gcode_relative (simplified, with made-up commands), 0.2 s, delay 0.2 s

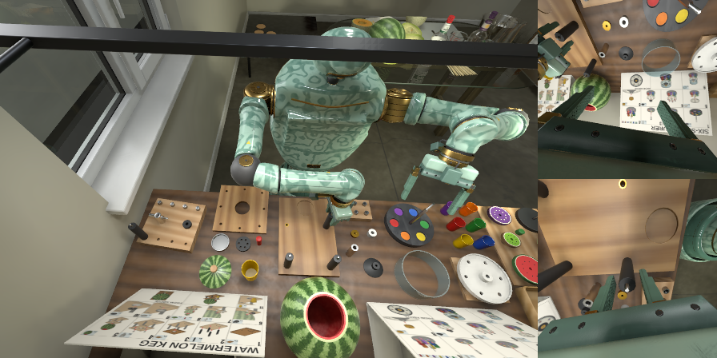R 433 35 110, 0 0 -100, -98 -19 0, 42. L 473 248 308, 48 -16 -86, 34 94 1, 110. Base. Camera 810 -176 877, -56 -2 -83, -5 100 1

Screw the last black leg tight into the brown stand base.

T1 G91 G1 X0.2 Y-0.5 Z5.5 A0.0 B0.0 C0.0 S43.7
